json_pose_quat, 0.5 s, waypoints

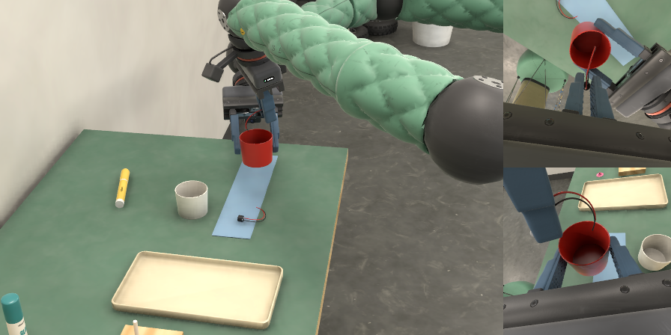R 790 187 122, -22 84 -50, 97 26 0, 58. L 769 183 188, -12 -22 -97, 51 -85 13, 11. Camera 553 1358 776, 18 -84 -51, -98 -19 -2
{"right": {"position": [0.790, 0.187, 0.122], "rotation": [0.397, -0.526, -0.687, -0.307], "gripper": 0.058}, "left": {"position": [0.769, 0.183, 0.188], "rotation": [0.092, 0.957, 0.260, -0.089], "gripper": 0.011}}

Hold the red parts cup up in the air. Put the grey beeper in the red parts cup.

{"right": {"rotation": [0.397, -0.526, -0.686, -0.307], "gripper": 0.052}, "left": {"position": [0.773, 0.181, 0.162], "rotation": [0.088, 0.960, 0.255, -0.077], "gripper": 0.008}}
